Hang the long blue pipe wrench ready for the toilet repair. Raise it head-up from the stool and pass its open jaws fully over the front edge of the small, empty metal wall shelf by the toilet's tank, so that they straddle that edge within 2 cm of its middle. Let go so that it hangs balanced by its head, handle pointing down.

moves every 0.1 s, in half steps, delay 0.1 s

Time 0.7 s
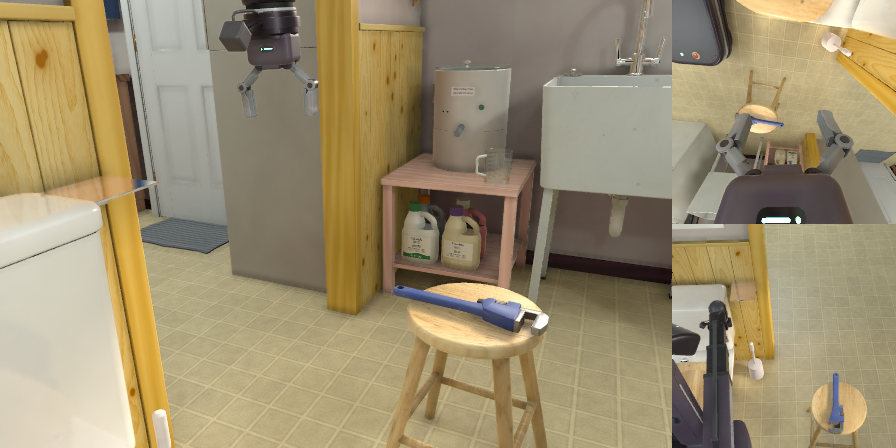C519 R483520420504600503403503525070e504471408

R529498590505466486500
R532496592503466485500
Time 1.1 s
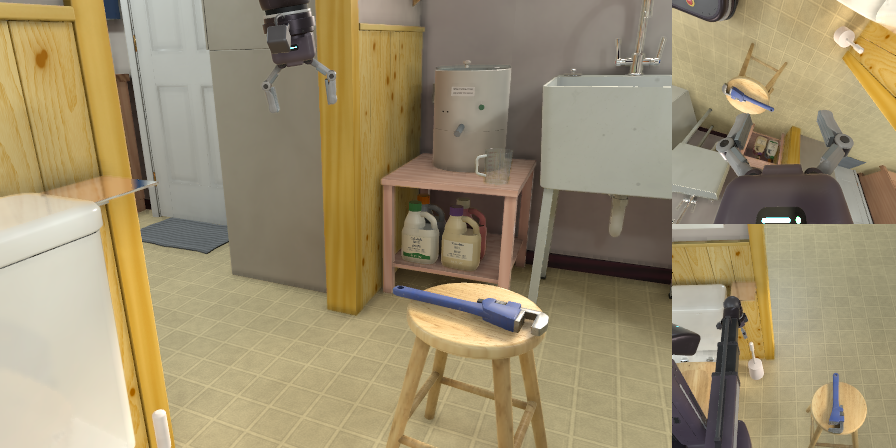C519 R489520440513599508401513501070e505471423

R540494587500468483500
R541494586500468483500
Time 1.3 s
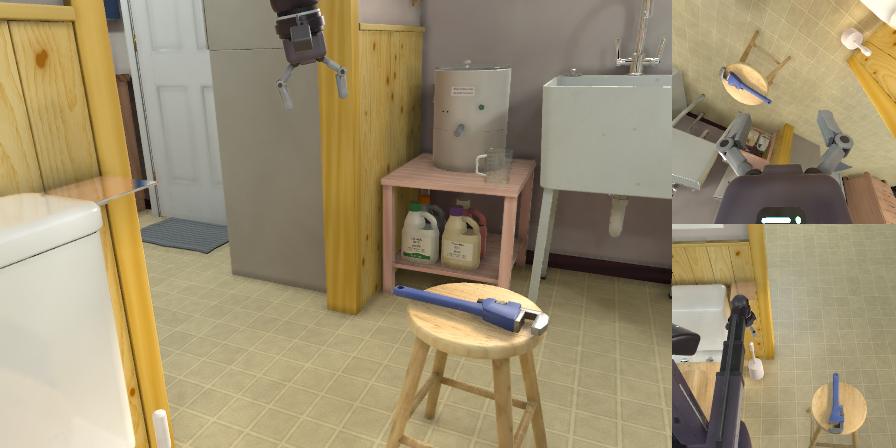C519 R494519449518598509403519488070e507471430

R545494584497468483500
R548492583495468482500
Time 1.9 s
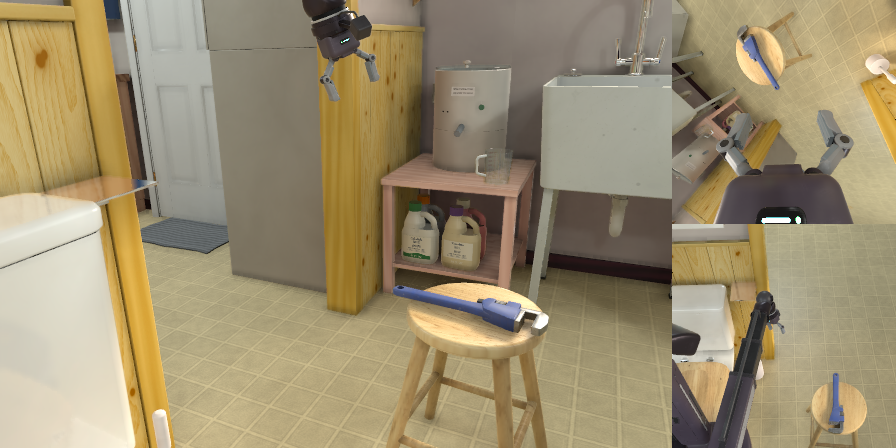C519 R510517477533594512419535453070e513471453

R558490575488470482500
R560490575486472481500
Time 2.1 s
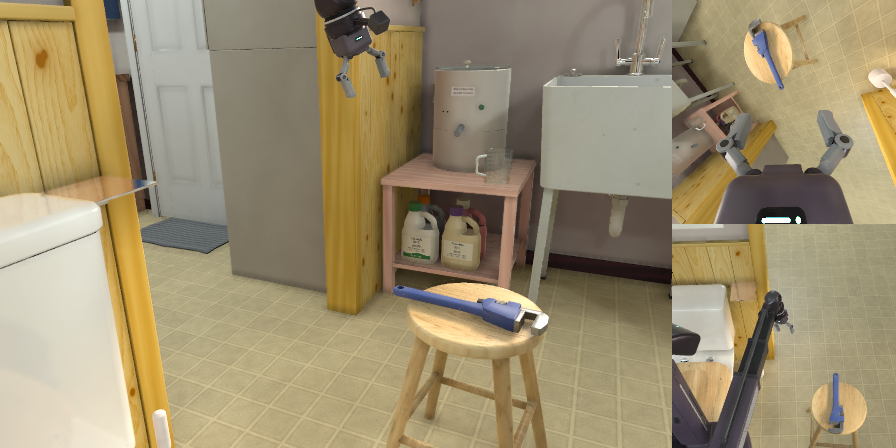C519 R516516485537592512427537442070e516471461

R563488571485472480500
R564488570483472482500
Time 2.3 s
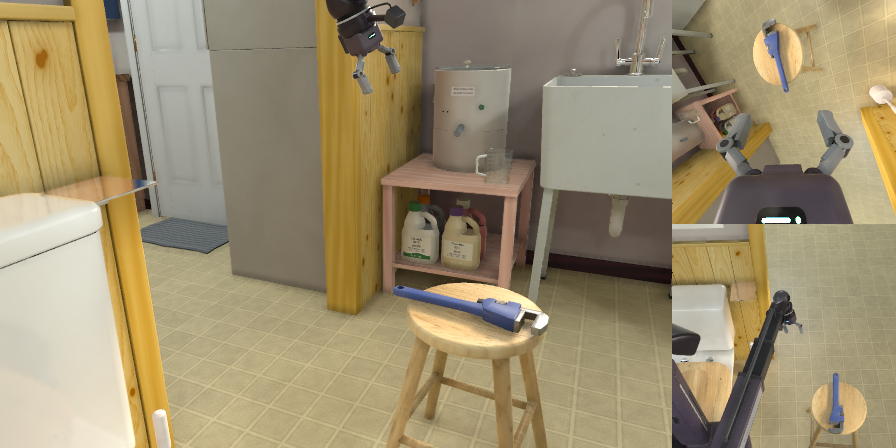C519 R523515493543590511436538433070e519471468

R565488568482474483500
R568488568481474482500
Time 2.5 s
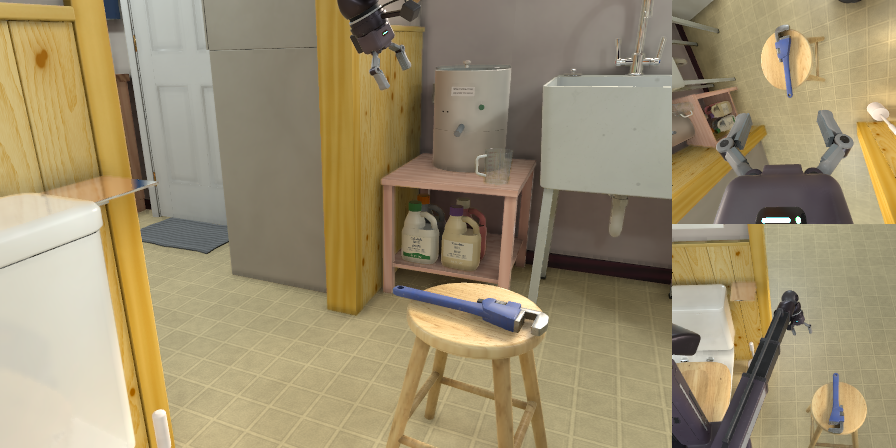C519 R530514501547587509446537424070e523471476

R570488564478474483500
R569488562478476483500
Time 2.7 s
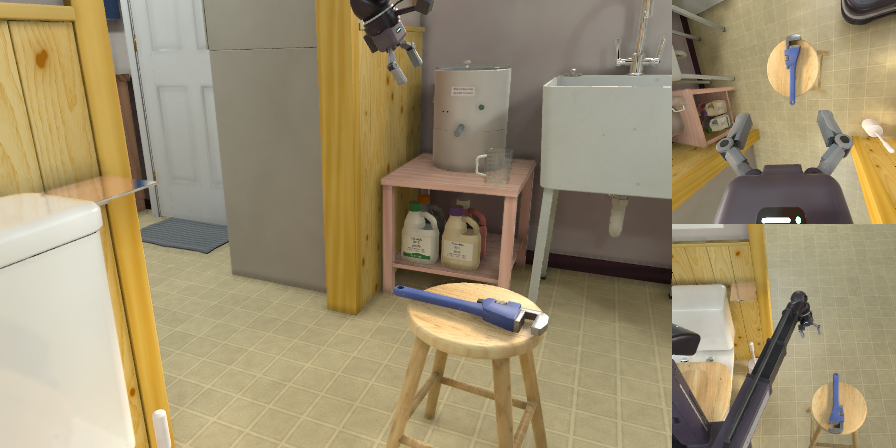C519 R537513508552585507456534417070e527471483

R572486558477476484500
R573486557476478486500
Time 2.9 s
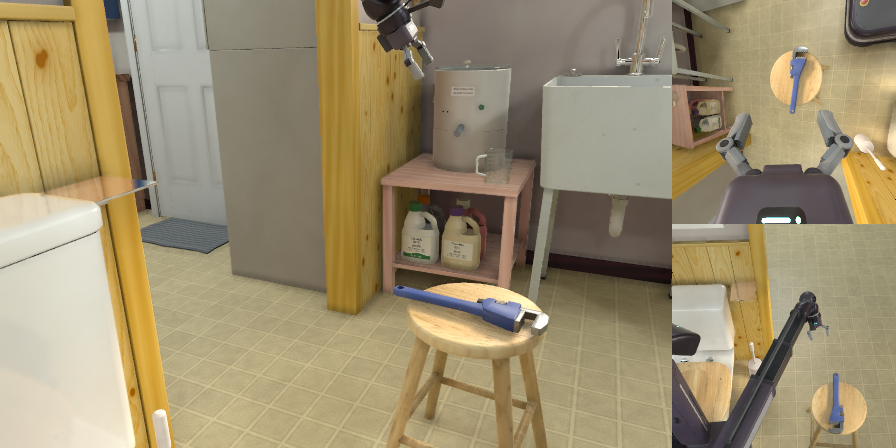C519 R545512515557582505466529410070e532471490

R574486555474478485500
R575486553474478485500
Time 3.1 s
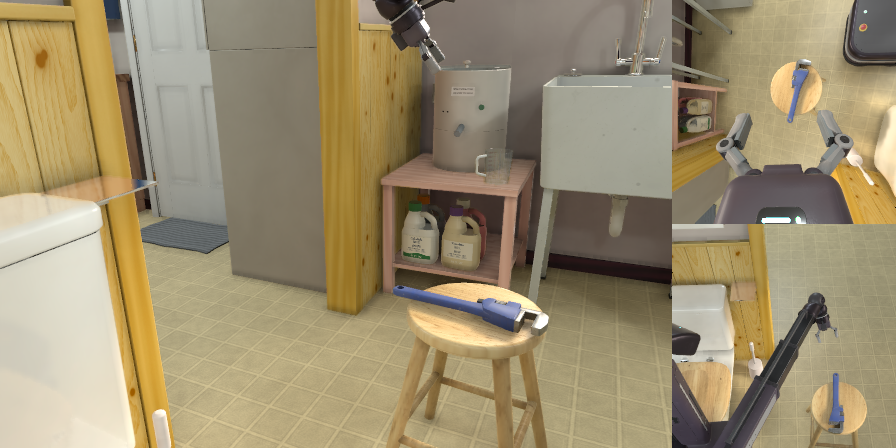C519 R553510521561580502475521406070e537471497

R570486547475482488500
R561486539478486490500
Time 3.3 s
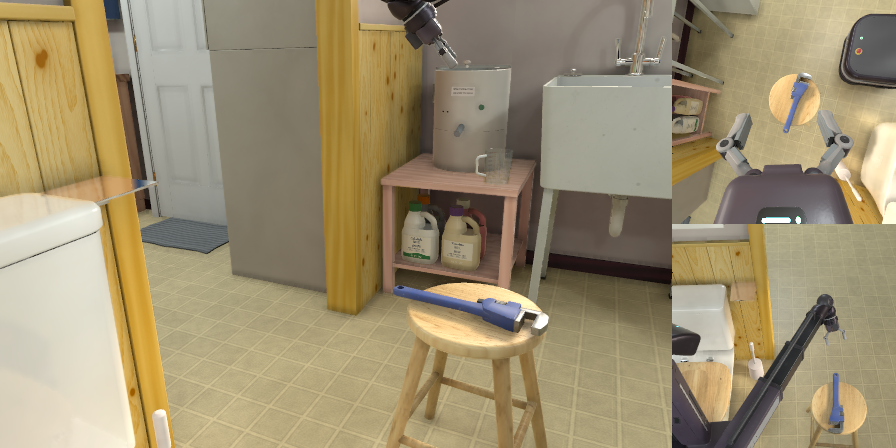C519 R562509527565576499484513402070e542472504

R547490530483488493500
R536492522486490495500
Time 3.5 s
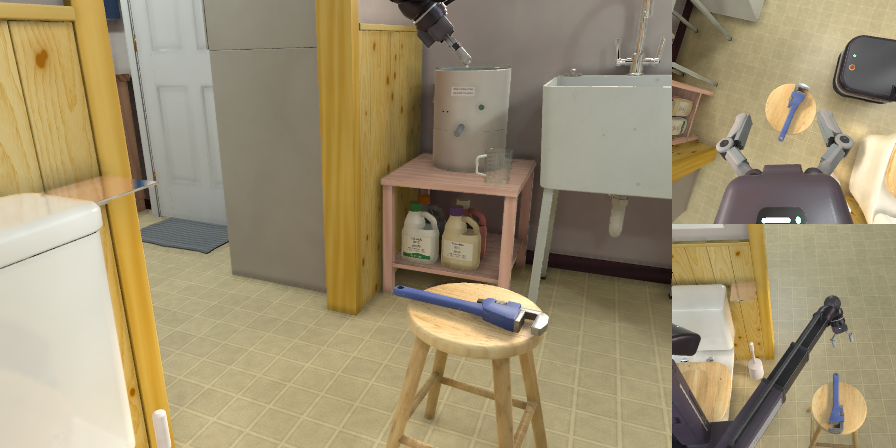C519 R568508530567574496489505401070e547471509

R523494513491494496500
hold
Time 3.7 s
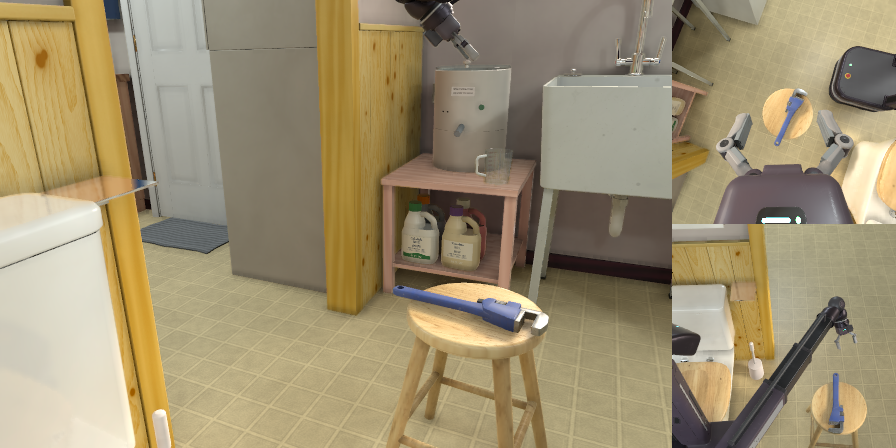C519 R572507533569573495492500400070e550471512

hold
hold
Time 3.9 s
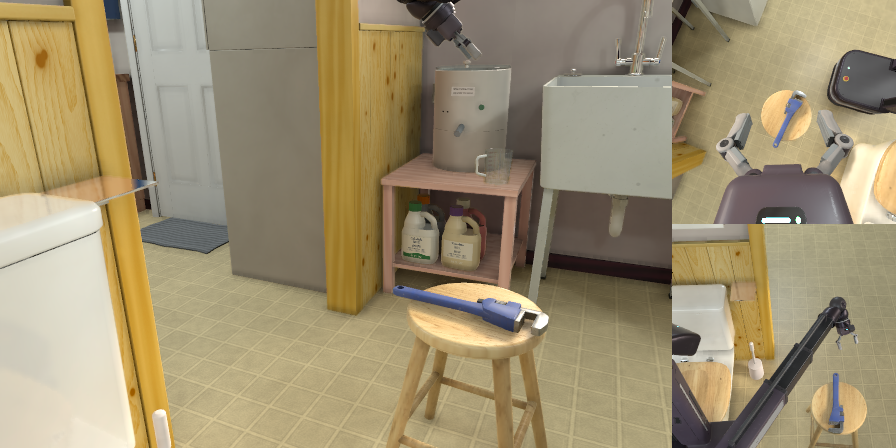C519 R572507533569572494493499400070e551471513

hold
hold
R500504500
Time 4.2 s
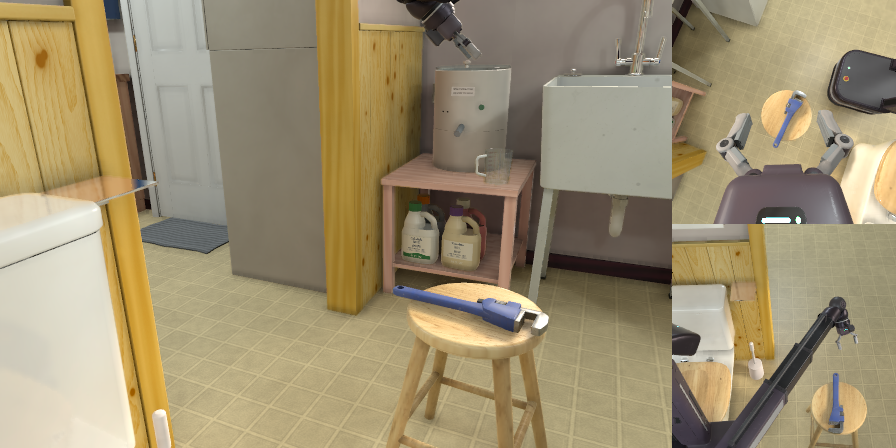C519 R572507533569572495493500400070e551471513

R500510500
R500516500e500516500
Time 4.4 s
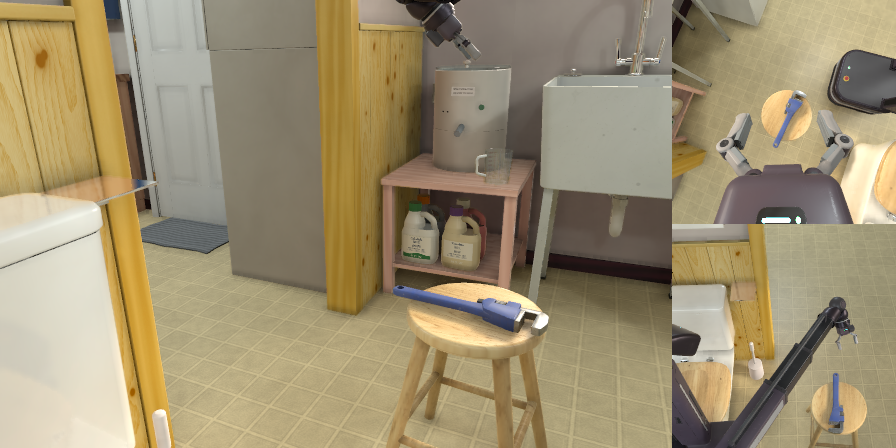C519 R572507533569572495493500400070e551472513

R500522500e500522500
R500530500e500530500
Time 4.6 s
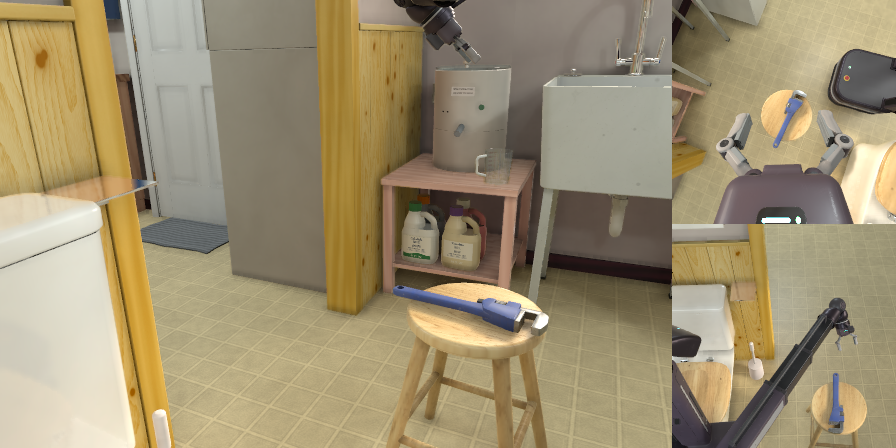C519 R572509533569572495493500400070e551473513

R500538500e500536500
R500542500e500542500
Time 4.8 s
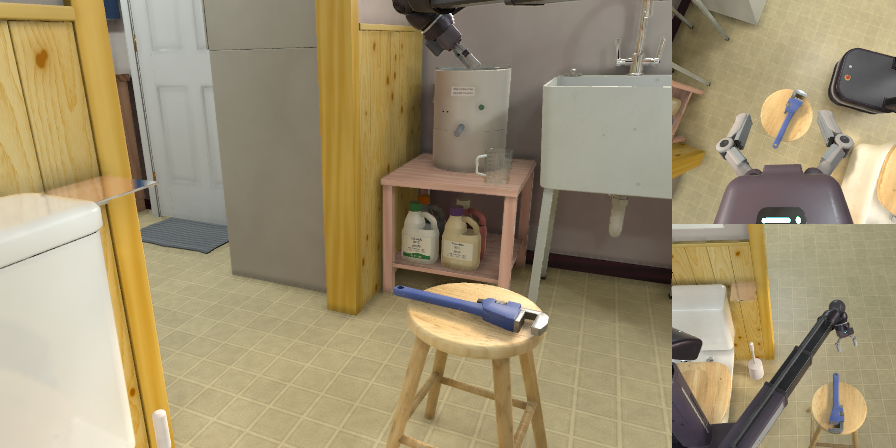C519 R572513533569572495493500400070e551477513

R500546500e502542501
R500552500e504542501
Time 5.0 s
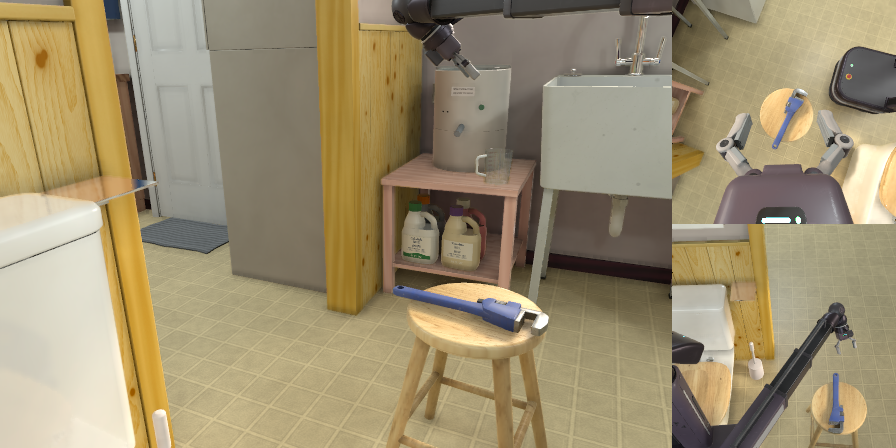C519 R572518533569572495493500400070e551481513

R500556500e504544501
R500554500e503544499
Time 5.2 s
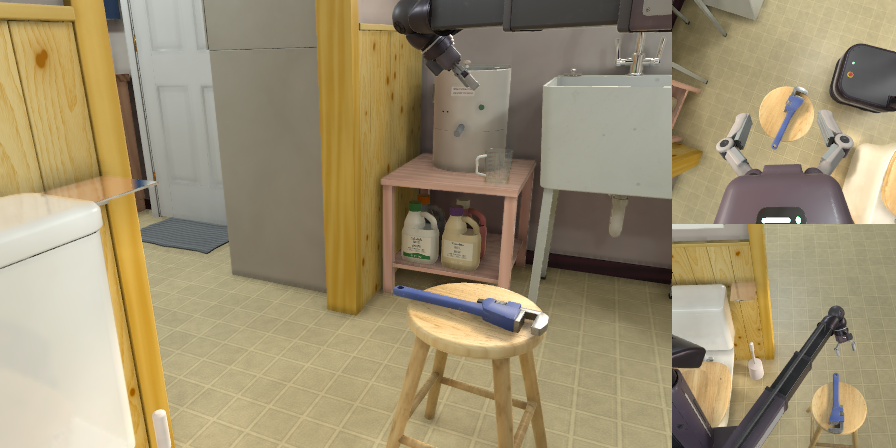C519 R572523533568573495493500400070e551486513

R500552500e502542501
R502552501e502544501
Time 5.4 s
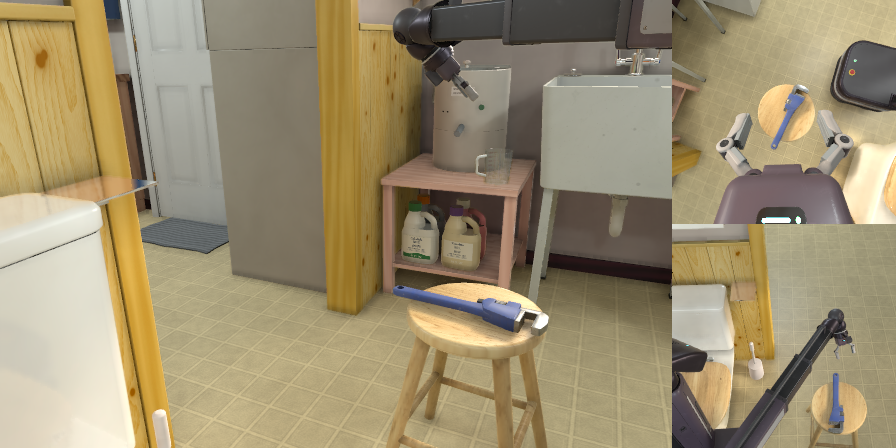C519 R572528533567574495493500400070e551491513

R502552501e502544501
R500554500e502544501
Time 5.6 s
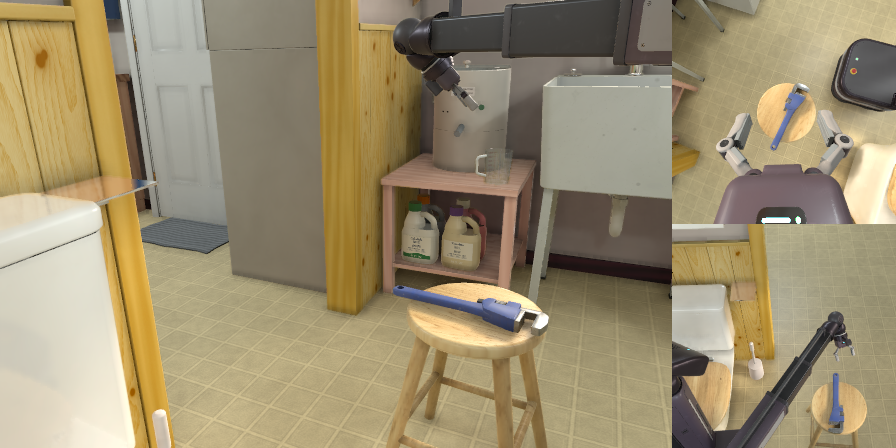C519 R572533533567574495492500400070e551496513

R500554500e500544500
R500552500e500544500
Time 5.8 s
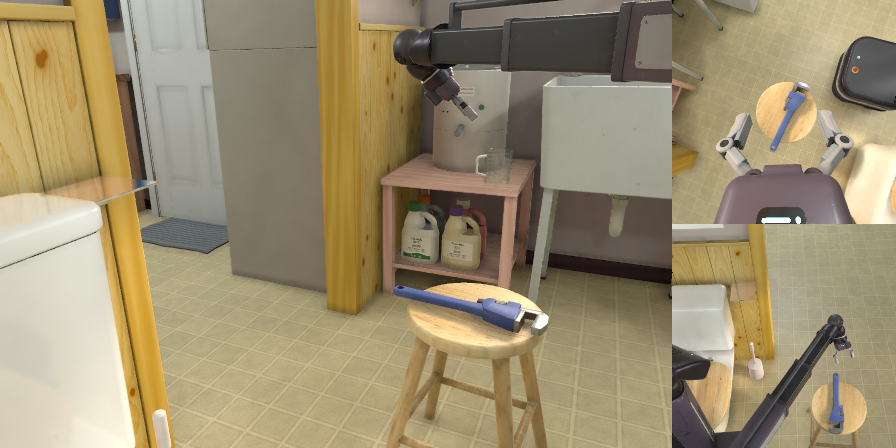C519 R572538533567574495492500400070e551501513

R500552500e500542500
R500552500e500544500
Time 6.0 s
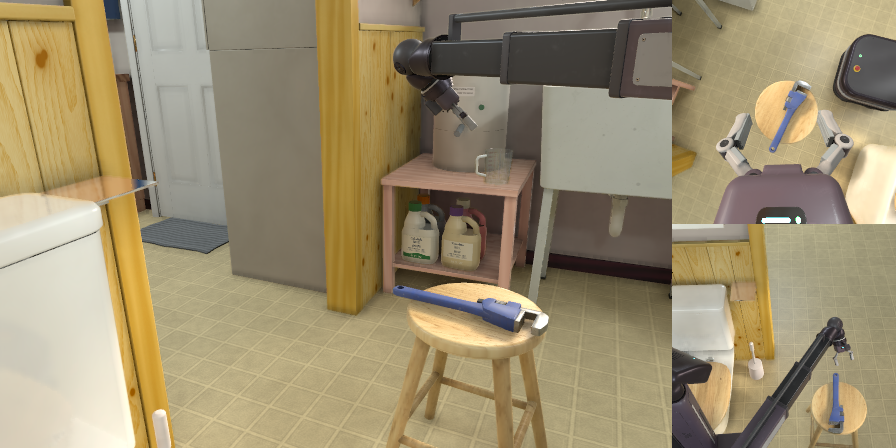C519 R572543533567574495493500400070e551506513

R500550500e500544500
R500550500e500544500
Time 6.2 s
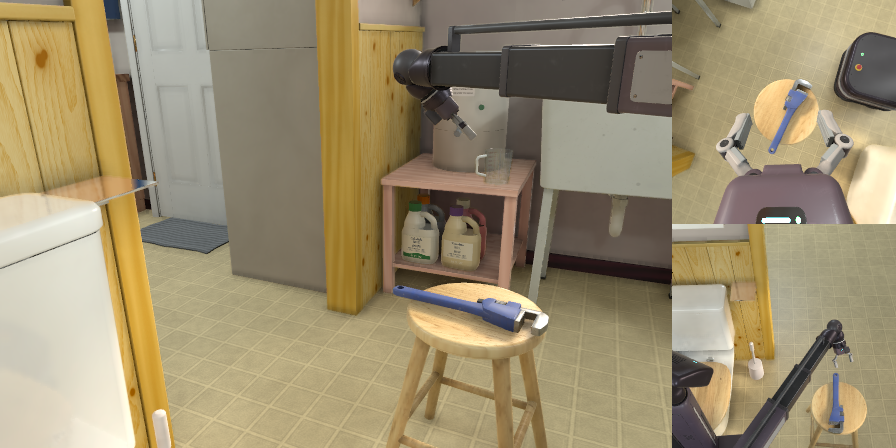C519 R572548533567574495493500400070e551511513

R500552500e500544500
R500554500e502544501
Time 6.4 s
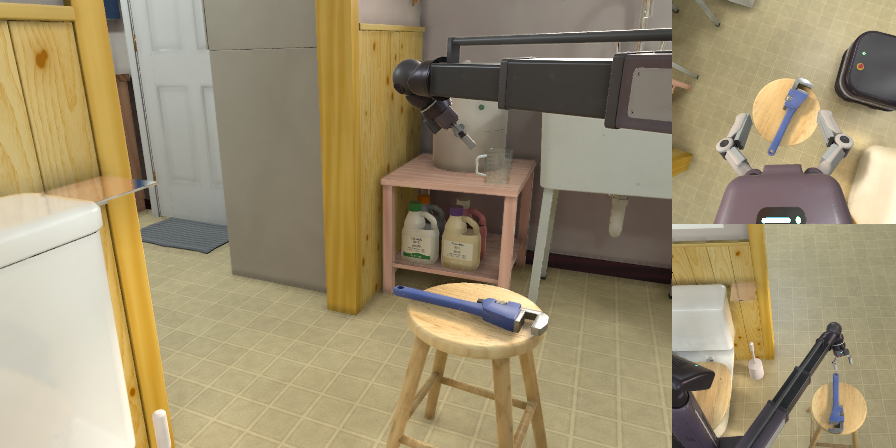C519 R572553533568574495493500400070e551516513

R500554500e502544501
R500550500e500544500
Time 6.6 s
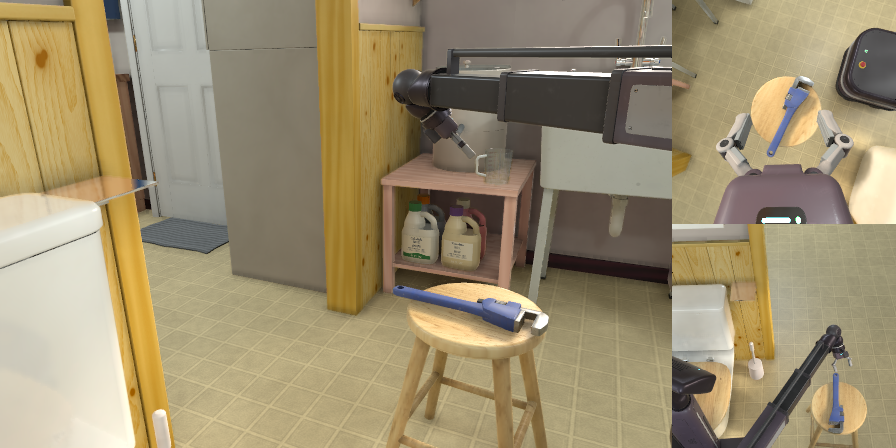C519 R572558533567574495493500400070e551521513

R500550500e500544500
R499552502e500544500
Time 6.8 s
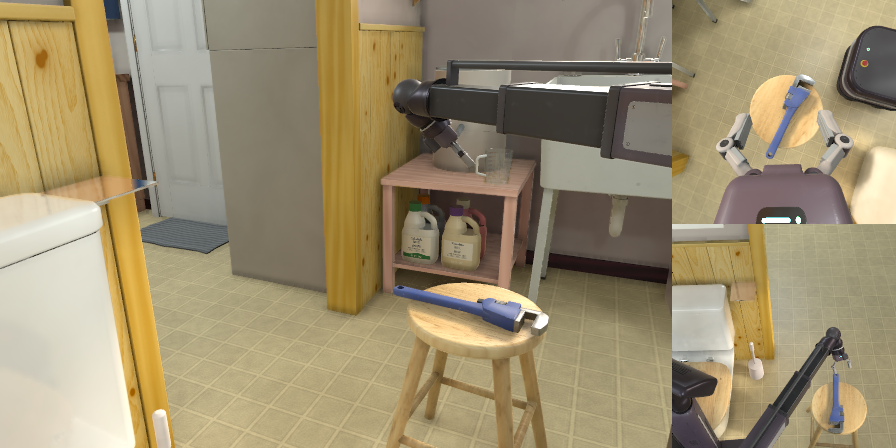C519 R572563533568573495492500400070e551526513

R500552500e502544501
R500552500e502544501
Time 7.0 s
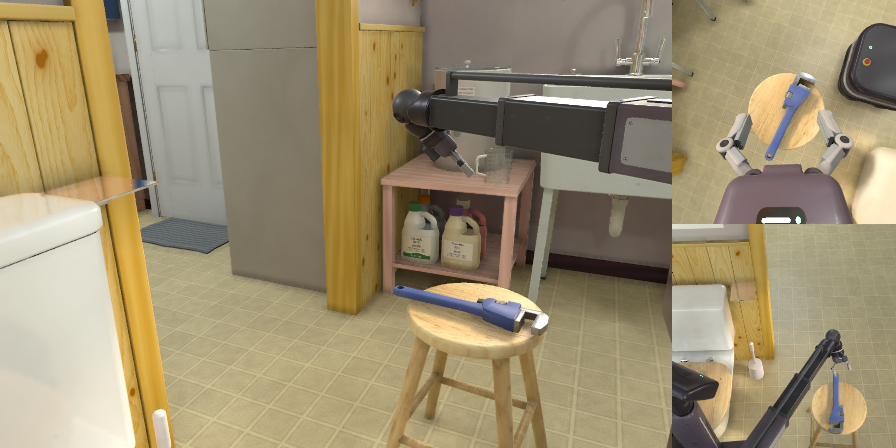C519 R572568533567574495493500400070e551531513

R500550500e500544500
R500554500e502544501
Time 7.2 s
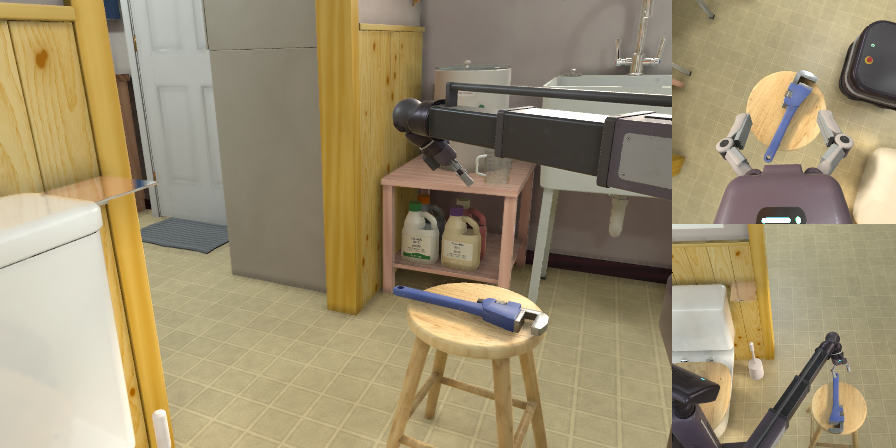C519 R572573533567574495492500400070e551536513

R500552500e502544501
R500552500e502544501
